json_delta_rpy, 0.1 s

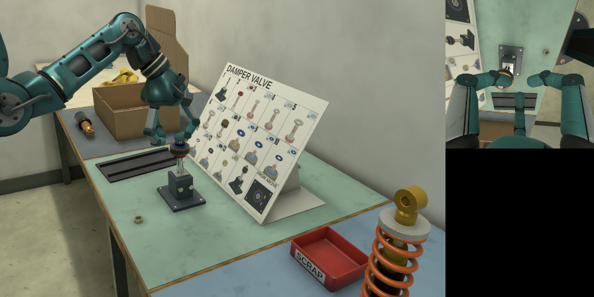R 417 53 162, 1 -2 -100, -91 41 -2, 28, tips 0 -23 136, 20 11 136, -19 11 136. Base. Camera 128 -654 501, 47 77 -42, 86 -51 3

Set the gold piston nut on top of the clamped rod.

{"arm": {"position": {"x": -13.7, "y": -5.3, "z": -18.4}, "rotation": {"roll": 0.2, "pitch": 0.0, "yaw": -2.0}}}
